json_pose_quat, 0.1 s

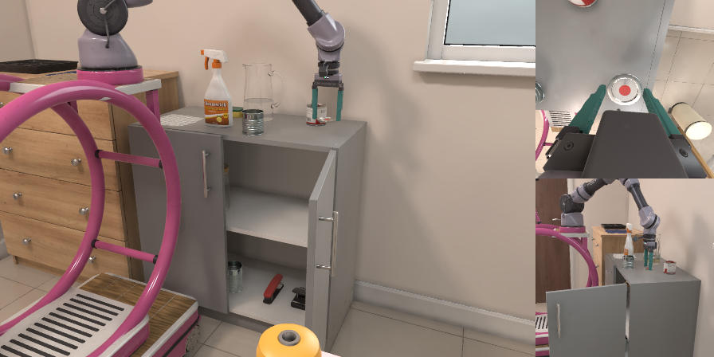R 610 -625 870, 1 0 -100, 0 -100 0, 69. Camera -767 -1033 1172, 86 39 -34, 41 -91 0
{"arm": {"position": [0.610, -0.625, 0.870], "rotation": [0.000, 1.000, -0.001, 0.003], "gripper": 0.069}}

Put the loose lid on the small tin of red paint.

{"arm": {"position": [0.640, -0.608, 0.901], "rotation": [-0.001, 1.000, -0.001, 0.000], "gripper": 0.059}}
